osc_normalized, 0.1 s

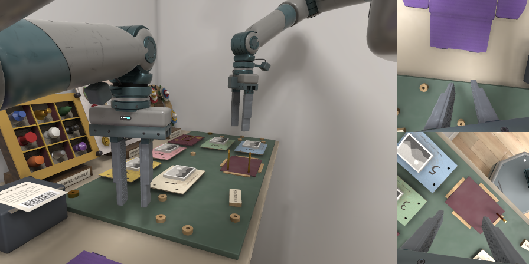R 511 -178 142, -1 1 -100, -86 51 1, 78. L 408 281 76, 0 0 -100, 78 63 0, 32. Base. Camera 37 489 295, 69 -69 -22, -70 -71 3

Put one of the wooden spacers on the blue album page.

[0.040, -0.118, -0.064, 0.002, -0.001, 0.178, -0.22, -0.006, -0.053, -0.024, 0.005, 0.004, -0.063, 0.49, 0.000, 0.000, 0.000]
